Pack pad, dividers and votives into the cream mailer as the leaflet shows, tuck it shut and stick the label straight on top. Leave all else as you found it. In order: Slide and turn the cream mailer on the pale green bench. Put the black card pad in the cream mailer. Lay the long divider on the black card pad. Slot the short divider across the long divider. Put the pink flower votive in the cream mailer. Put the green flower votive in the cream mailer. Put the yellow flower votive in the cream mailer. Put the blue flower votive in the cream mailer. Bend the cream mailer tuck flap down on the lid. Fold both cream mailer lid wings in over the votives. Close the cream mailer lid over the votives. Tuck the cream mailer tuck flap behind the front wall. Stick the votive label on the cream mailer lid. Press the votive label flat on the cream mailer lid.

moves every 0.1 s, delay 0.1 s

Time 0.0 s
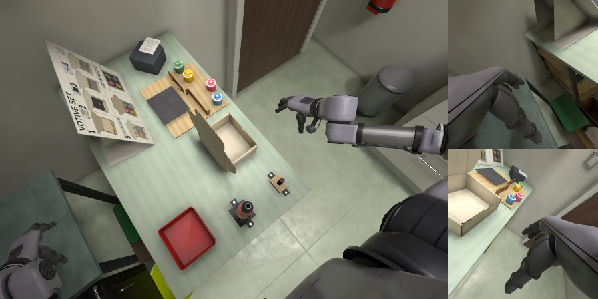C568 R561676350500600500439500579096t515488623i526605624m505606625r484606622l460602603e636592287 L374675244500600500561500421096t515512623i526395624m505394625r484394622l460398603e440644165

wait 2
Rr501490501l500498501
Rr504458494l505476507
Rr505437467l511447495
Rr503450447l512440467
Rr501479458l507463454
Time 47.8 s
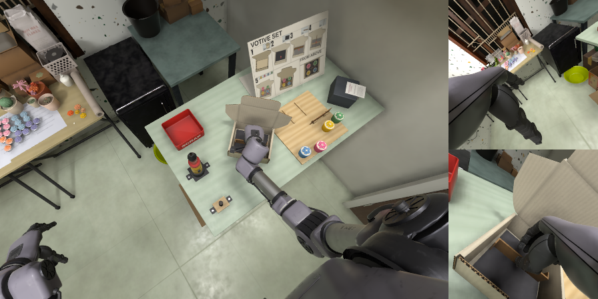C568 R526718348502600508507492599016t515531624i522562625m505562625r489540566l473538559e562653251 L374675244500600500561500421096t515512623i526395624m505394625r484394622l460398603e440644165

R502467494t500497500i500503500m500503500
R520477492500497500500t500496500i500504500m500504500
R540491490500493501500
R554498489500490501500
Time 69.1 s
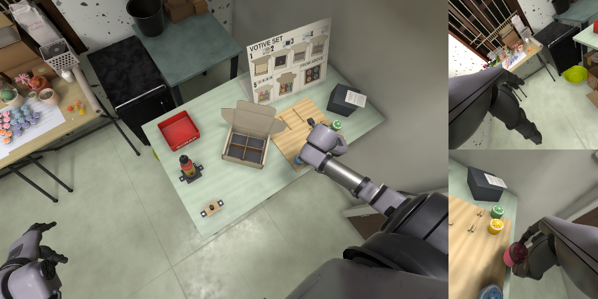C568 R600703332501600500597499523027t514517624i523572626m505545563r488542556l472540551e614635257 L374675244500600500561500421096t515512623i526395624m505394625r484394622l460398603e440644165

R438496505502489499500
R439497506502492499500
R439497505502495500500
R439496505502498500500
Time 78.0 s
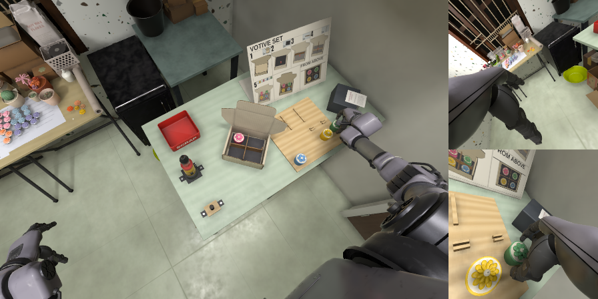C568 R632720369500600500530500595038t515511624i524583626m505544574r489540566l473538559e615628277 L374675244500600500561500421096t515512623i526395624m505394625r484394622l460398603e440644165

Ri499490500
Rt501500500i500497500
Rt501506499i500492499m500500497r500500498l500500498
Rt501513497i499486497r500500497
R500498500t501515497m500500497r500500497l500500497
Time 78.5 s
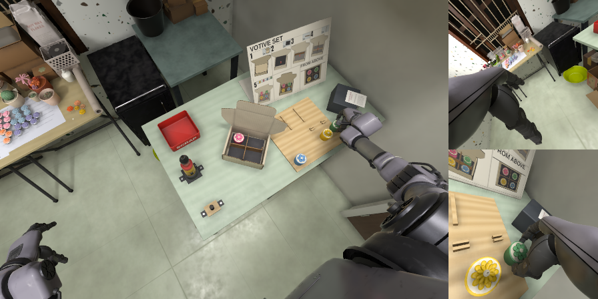C568 R632720369500600500530500595028t515517624i523576626m505544573r489540565l473538559e615628277 L374675244500600500561500421096t515512623i526395624m505394625r484394622l460398603e440644165

R500483501t501517497i498483497m500500497r500500497
R501467501t502517497i499482496m500500497r500500497l500500498
R501459501m500500497l500500498
R500462500m500500497r500501497l500500498
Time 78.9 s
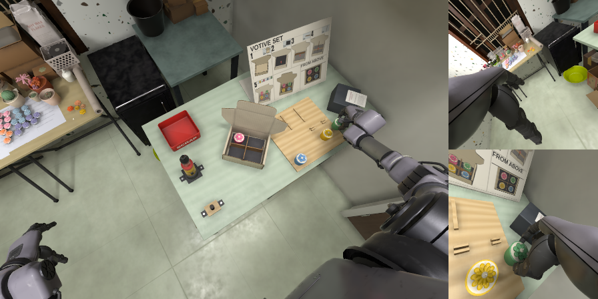C568 R632716369500600500530500595026t514519624i523575626m505544570r489540562l473538556e622623276 L374675244500600500561500421096t515512623i526395624m505394625r484394622l460398603e440644165

R498475499
R499489499t504517497m500500497r500501497l500501498
hold
Rm500500497r500501498l500501498
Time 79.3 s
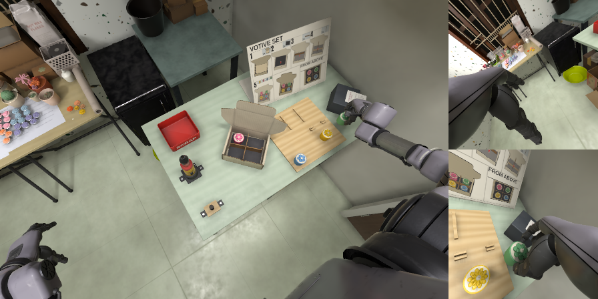C568 R632703369500600500530500595026t514519624i523574625m505544566r488541558l473538553e631611276 L374675244500600500561500421096t515512623i526395624m505394625r484394622l460398603e440644165

hold
hold
R483490497497499500500m500501499r500501500l500501499
R465482491495497499500
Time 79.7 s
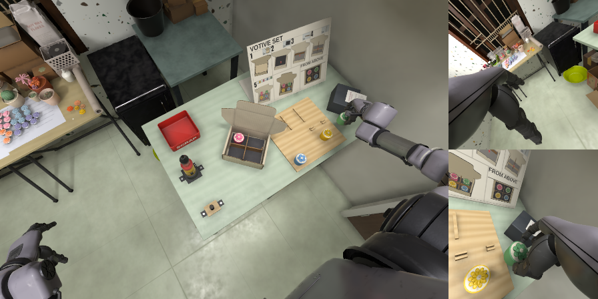C568 R632703369500600500530500595026t515519624i523574625m505544563r488542556l473539551e631611276 L374675244500600500561500421096t515512623i526395624m505394625r484394622l460398603e440644165

R453490482495496499500
R451507473497497499500
R447516470500499499500
R447517476502501499500
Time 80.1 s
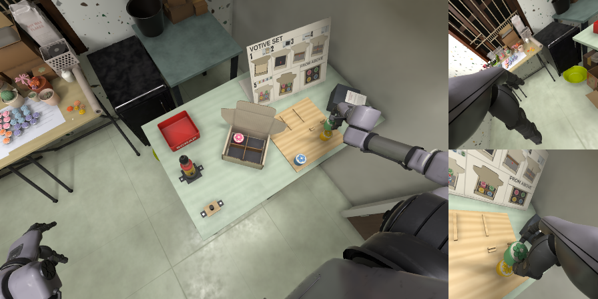C568 R613701360502600494526505597026t515519624i523574625m505545562r488543556l472540551e634608275 L374675244500600500561500421096t515512623i526395624m505394625r484394622l460398603e440644165

R445516482503505498500
R443514484503510497500
R444511485502518496500
R449508485500525495500
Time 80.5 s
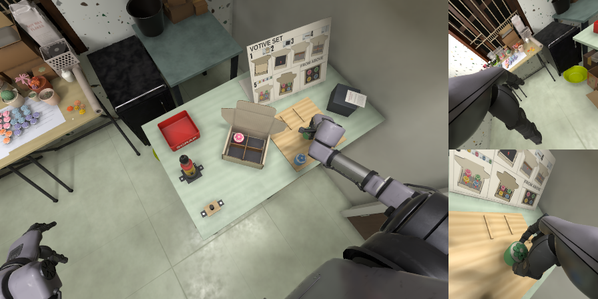C568 R590707352505600498536500593026t515519624i523574625m505545562r488543556l472540551e619630262 L374675244500600500561500421096t515512623i526395624m505394625r484394622l460398603e440644165

R461503483499530495500
R474497479499532495500
R476490476502532496500
R468485474505531498500
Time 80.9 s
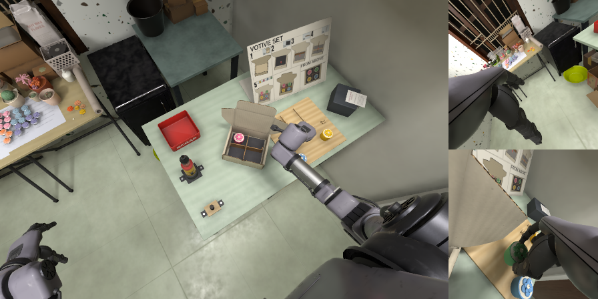C568 R575707344510599495571496570026t515519624i523574625m505545562r488543556l472540551e592647257 L374675244500600500561500421096t515512623i526395624m505394625r484394622l460398603e440644165

R456483477507525501500
R450483483507519503500
R446486490506514504500
R443490497504512505500
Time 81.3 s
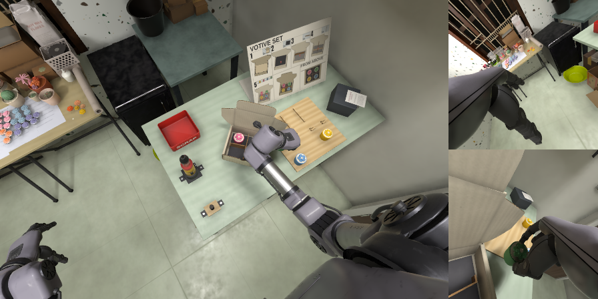C568 R556700335507600502591493541026t515519624i523574625m505545562r488543556l472540551e571652252 L374675244500600500561500421096t515512623i526395624m505394625r484394622l460398603e440644165

R447501507500509505500
R454508514497508505500
R471508512
R488503506499502502500
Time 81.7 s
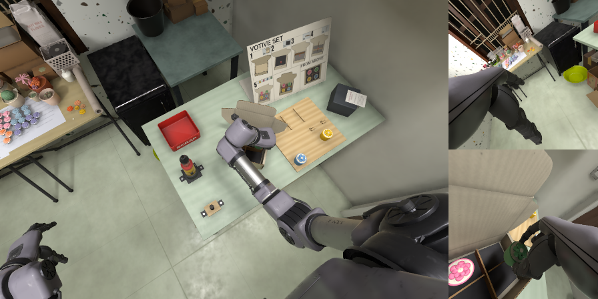C568 R535701338501600501596499529026t515519624i523574625m505545562r488543556l472540551e550651257 L374675244500600500561500421096t515512623i526395624m505394625r484394622l460398603e440644165

hold
hold
R500500500
hold
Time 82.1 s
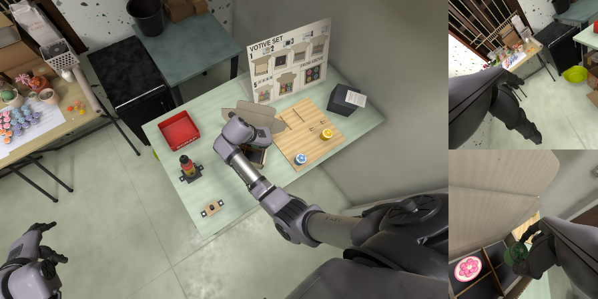C568 R534701339500600501596500529026t515519624i523574625m505545562r488543556l472540551e547651259 L374675244500600500561500421096t515512623i526395624m505394625r484394622l460398603e440644165

hold
hold
R503506509
R505512517499500499500
R506516520
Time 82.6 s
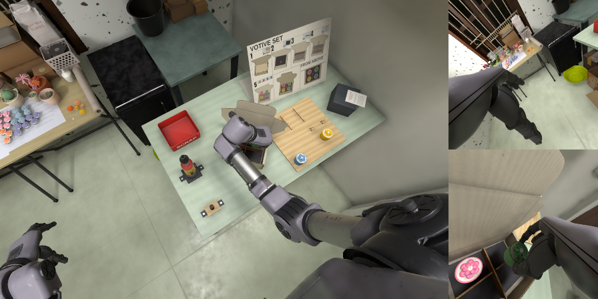C568 R534703341500600500596500529026t515519624i523574625m505545562r488543556l472540551e548651261 L374675244500600500561500421096t515512623i526395624m505394625r484394622l460398603e440644165

R504518515
R503522507
R501524503
R500523501
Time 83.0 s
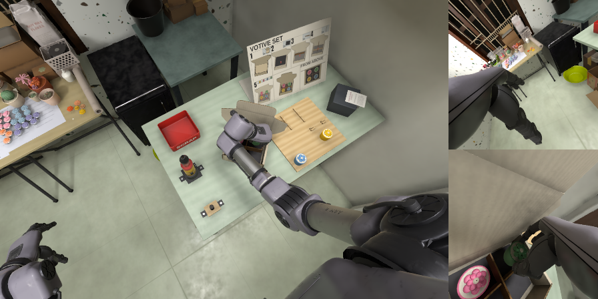C568 R536712346501600499596499529026t515519624i523574625m505545562r488543556l472540551e548649267 L374675244500600500561500421096t515512623i526395624m505394625r484394622l460398603e440644165

R500519500
R500516500
R500514500t502513498i499487497
R500508500t501504499i500496499
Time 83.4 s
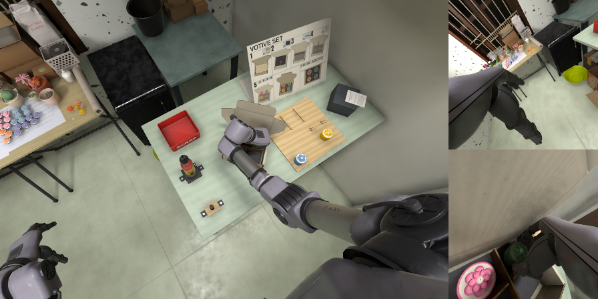C568 R536720346501600499596499529026t515519624i523574625m505545562r488543556l472540551e546649269 L374675244500600500561500421096t515512623i526395624m505394625r484394622l460398603e440644165

Rt500499500i500501500
hold
Ri500501500
Rt500499500
Rt500498500i500502500
Rt500497500
Rm500500501r500499501l500500501
Rt500499500m500499505r500498505l500499504
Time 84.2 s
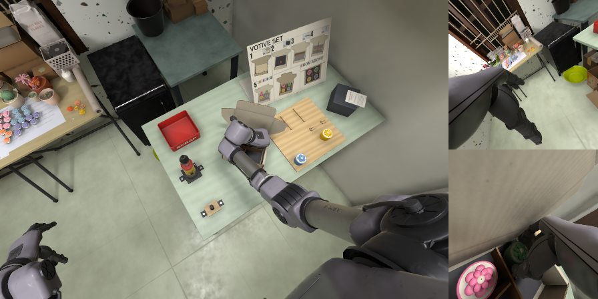C568 R536721346501600500596500529032t514515624i523578625m505545562r488543556l472540551e546648269 L374675244500600500561500421096t515512623i526395624m505394625r484394622l460398603e440644165

Rm500498507r500499505l501498505
Rt501500500m500498508r500499505l501498506
Rm500500506r500499505
R500498500m500501504r500499504l500500503
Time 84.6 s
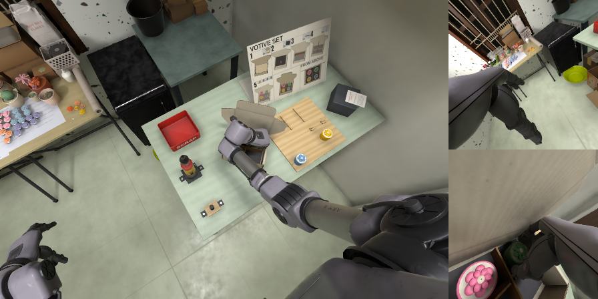C568 R536721346501600500596500529032t515514624i523578625m505543569r488541561l473538556e546648269 L374675244500600500561500421096t515512623i526395624m505394625r484394622l460398603e440644165

R500490500r500499503
R499479498m500500502l500500501
R498470493l500500501
R497466488500502500500t500498500i500502500
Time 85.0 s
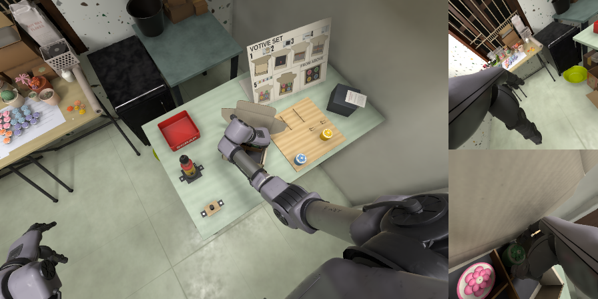C568 R536717346500600500596500529032t515514624i523578625m505544574r489540566l473538559e547649268 L374675244500600500561500421096t515512623i526395624m505394625r484394622l460398603e440644165

R497467485500508500500t500495500i501506500
R503472485500513500500t500495500
R523485487500509500500
R546498488500502500500
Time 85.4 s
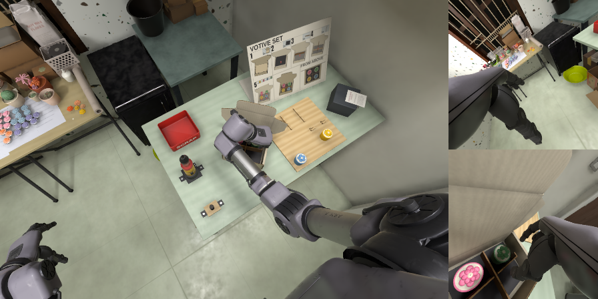C568 R535703341500600500598500519038t515510624i524583625m505543574r489540566l473538560e548650263 L374675244500600500561500421096t515512623i526395624m505394625r484394622l460398603e440644165

R560505491500493500500
R561505497501486500500
R560505505501478500500
R560505511500473500500
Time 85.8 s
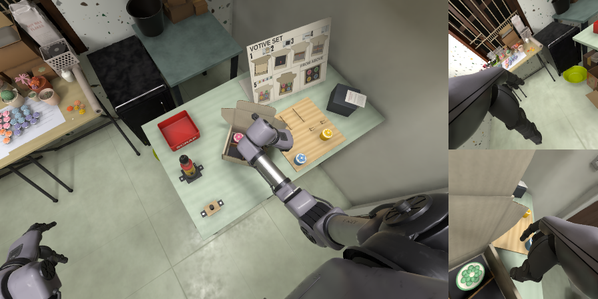C568 R557704337499600501597500526040t515509624i524584625m505543574r489540566l473538560e569652257 L374675244500600500561500421096t515512623i526395624m505394625r484394622l460398603e440644165

R558505517500469499500
R554504522500468499500
R555504525500468499500
R556503526500471499500
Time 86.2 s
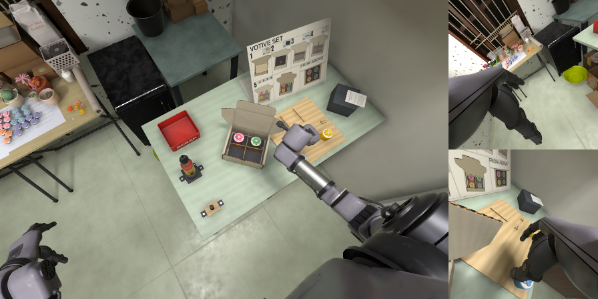C568 R580706344500600500577500563040t515509624i524584625m505543574r489540566l473538560e600644256 L374675244500600500561500421096t515512623i526395624m505394625r484394622l460398603e440644165

R556502524500474500500
R557501521500477500500
R556499518500480500500
R552499515500482501500
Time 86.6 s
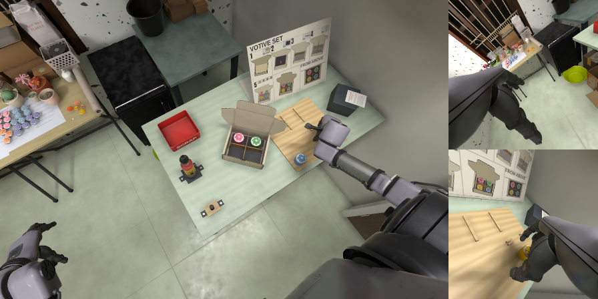C568 R604707354501600500547500588040t515509624i524584625m505543574r489540566l473538560e624625264 L374675244500600500561500421096t515512623i526395624m505394625r484394622l460398603e440644165

R535498509500488501500
R516499504500494500500
R503500501
hold
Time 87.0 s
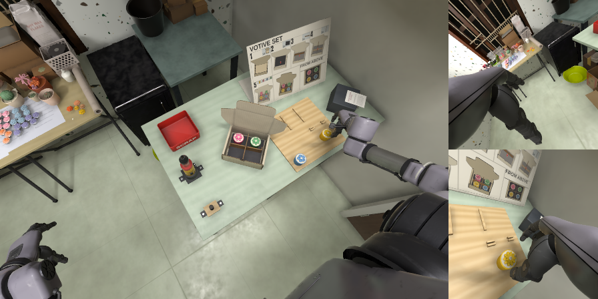C568 R619706358501600499530501595040t515509624i524584625m505543574r489540566l473538560e632613269 L374675244500600500561500421096t515512623i526395624m505394625r484394622l460398603e440644165

hold
hold
R500511499501500501500
R501522499
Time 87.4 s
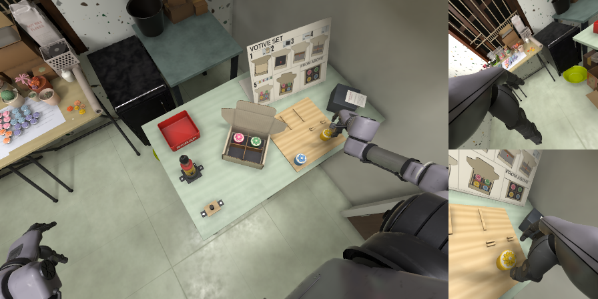C568 R619706358501600499530501595040t515509624i524584625m505543574r489540566l473538560e632613269 L374675244500600500561500421096t515512623i526395624m505394625r484394622l460398603e440644165

R501526498
R500523500501501500500
R500520500
R499518499500500500500
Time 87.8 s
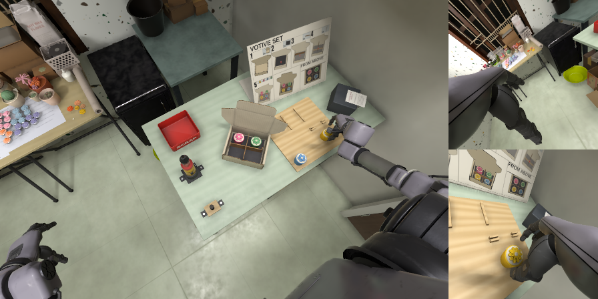C568 R619716358499600500530500595040t515509624i524584625m505543574r489540566l473538560e625623266 L374675244500600500561500421096t515512623i526395624m505394625r484394622l460398603e440644165

R499511500
hold
R501500500
Rt500503500i500498500
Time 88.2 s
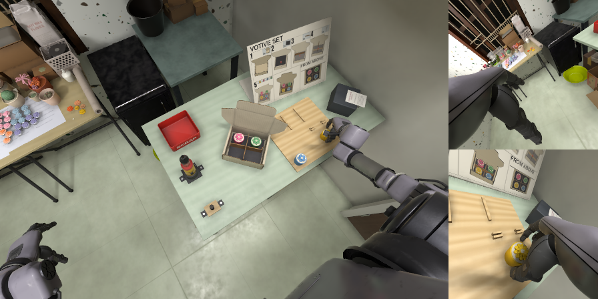C568 R619721358499600500530500595040t515509624i524584625m505543574r489540566l473538560e621628266 L374675244500600500561500421096t515512623i526395624m505394625r484394622l460398603e440644165

Rt500507500i500494500
Rt500510500i499491500
Rt500510500i499490500
Rt500501500i500498500
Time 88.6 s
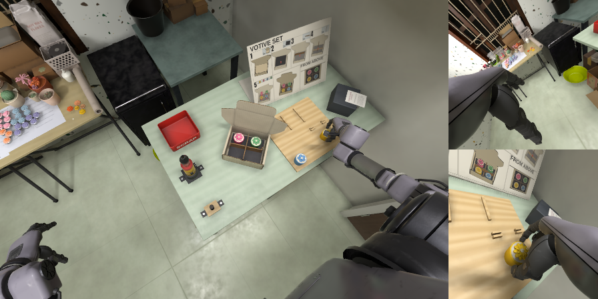C568 R619721357499600500530500595031t515515624i523579625m505543574r489540566l473538560e621628266 L374675244500600500561500421096t515512623i526395624m505394625r484394622l460398603e440644165

Rt500505499i499494499m500500498r500500498l500500498
Rt501512498i499488497m500500497r500500497
Rt501515498i499485497m500500497r500500497l500500497
R500497501t502517497i499483496m500500497r500500497
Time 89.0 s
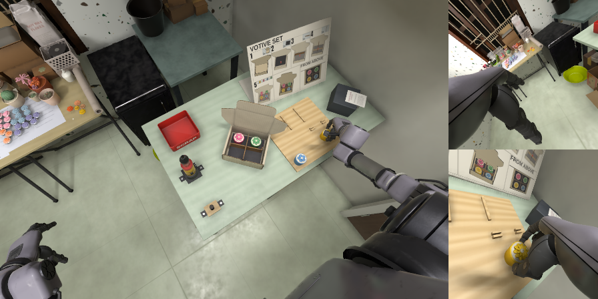C568 R619721357500600500530500595026t515518624i523575625m505544573r489540564l473538558e621628266 L374675244500600500561500421096t515512623i526395624m505394625r484394622l460398603e440644165

R501483501t502517497i499483497m500500497r500500497l500500498
R501467501m500500497r500500497l500500498
R502459500t503517497m500500497r500500497l500500498
R500463500
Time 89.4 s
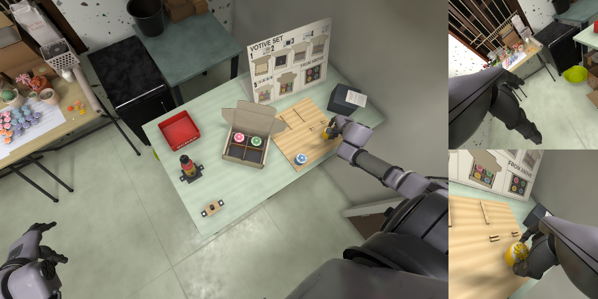C568 R619714358500600501531500595025t514519624i523574625m505544569r489540560l473538555e627622267 L374675244500600500561500421096t515512623i526395624m505394625r484394622l460398603e440644165

R499475500m500500497r500501498l500501498
R499490500
R499498499m500500497r500501498l500501498
hold
